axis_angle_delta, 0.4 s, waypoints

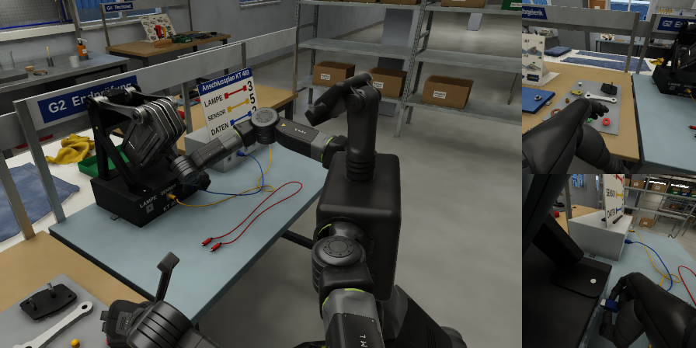R 617 -244 42, 43 -15 -89, -29 -96 2, 8, tips 17 31 107, 18 64 108, 7 44 70, -10 40 65, -22 39 57. L 380 371 171, 11 -64 -76, -98 -17 0, 96, tips 15 12 123, 21 -106 124, 4 -106 125, -13 -107 122, -28 -104 102. Base. Camera 20 753 757, 27 -82 -50, -95 -31 0

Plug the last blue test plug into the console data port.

right position: -2.5 0.6 0.2; rotation: 0.13 0.91 0.39 0.1; gripper: 0.8; thumb: 0.0 0.0 0.0; index: 0.0 0.0 0.0; middle: 0.0 0.0 0.5; ring: 0.0 0.0 0.2; little: 0.1 0.0 0.2
left position: 0.0 0.0 0.0; rotation: 0.83 -0.56 0.05 0.1; thumb: 0.0 0.0 0.0; index: 0.0 0.0 0.0; middle: 0.0 0.0 0.0
base: 0.0 0.0 0.0
